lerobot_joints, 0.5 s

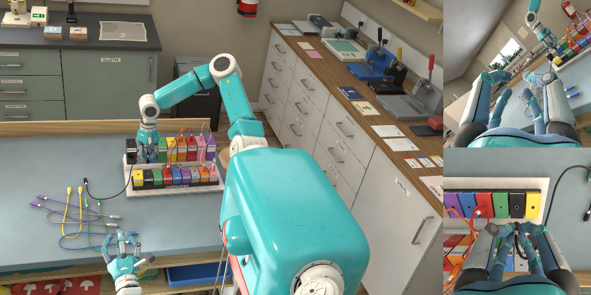R joints 12 116 -41 105 110 -58 46, 292 -595 131, 0 0 -100, 71 -70 0, 5, tips 0 -13 123, 10 0 123, 0 6 121, -8 0 122. L joints 59 20 -82 82 -135 -32 -73, 419 -148 183, 9 -96 26, -100 -9 0, 30, tips 0 22 123, 22 0 123, 0 -22 123, -22 0 123. Torso joints 511. Base. Camera 458 746 1123, -26 -78 -56, -96 23 12
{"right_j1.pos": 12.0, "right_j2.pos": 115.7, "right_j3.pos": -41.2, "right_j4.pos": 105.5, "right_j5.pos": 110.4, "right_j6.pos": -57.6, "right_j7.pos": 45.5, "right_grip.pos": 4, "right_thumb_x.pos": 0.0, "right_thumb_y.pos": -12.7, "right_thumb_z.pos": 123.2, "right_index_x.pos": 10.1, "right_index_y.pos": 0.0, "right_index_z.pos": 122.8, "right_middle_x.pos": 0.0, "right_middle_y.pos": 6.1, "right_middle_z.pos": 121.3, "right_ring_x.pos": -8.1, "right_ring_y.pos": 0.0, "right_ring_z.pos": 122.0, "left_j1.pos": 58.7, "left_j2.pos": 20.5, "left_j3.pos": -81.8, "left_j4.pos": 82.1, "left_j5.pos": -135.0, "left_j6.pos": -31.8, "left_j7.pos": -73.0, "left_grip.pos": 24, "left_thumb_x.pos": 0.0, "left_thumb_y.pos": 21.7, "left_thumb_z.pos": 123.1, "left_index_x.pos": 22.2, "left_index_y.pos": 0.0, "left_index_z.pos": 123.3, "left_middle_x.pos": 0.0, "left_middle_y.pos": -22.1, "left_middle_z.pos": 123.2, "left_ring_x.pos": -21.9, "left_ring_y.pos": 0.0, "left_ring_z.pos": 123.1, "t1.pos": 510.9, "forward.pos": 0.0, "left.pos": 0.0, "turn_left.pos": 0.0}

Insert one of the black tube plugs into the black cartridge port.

{"right_j1.pos": 12.0, "right_j2.pos": 113.1, "right_j3.pos": -41.1, "right_j4.pos": 105.3, "right_j5.pos": 111.4, "right_j6.pos": -58.0, "right_j7.pos": 45.4, "right_grip.pos": 0, "right_thumb_x.pos": 0.0, "right_thumb_y.pos": 15.4, "right_thumb_z.pos": 102.2, "right_index_x.pos": -25.9, "right_index_y.pos": 0.0, "right_index_z.pos": 89.8, "right_middle_x.pos": 0.0, "right_middle_y.pos": -25.9, "right_middle_z.pos": 91.3, "right_ring_x.pos": 26.0, "right_ring_y.pos": 0.0, "right_ring_z.pos": 91.0, "left_j1.pos": 58.7, "left_j2.pos": 20.5, "left_j3.pos": -81.8, "left_j4.pos": 82.1, "left_j5.pos": -135.0, "left_j6.pos": -31.8, "left_j7.pos": -73.0, "left_grip.pos": 24, "left_thumb_x.pos": 0.0, "left_thumb_y.pos": 21.3, "left_thumb_z.pos": 122.8, "left_index_x.pos": 21.3, "left_index_y.pos": 0.0, "left_index_z.pos": 122.8, "left_middle_x.pos": 0.0, "left_middle_y.pos": -21.4, "left_middle_z.pos": 123.1, "left_ring_x.pos": -21.3, "left_ring_y.pos": 0.0, "left_ring_z.pos": 123.0, "t1.pos": 510.9, "forward.pos": 0.0, "left.pos": 0.0, "turn_left.pos": 0.0}
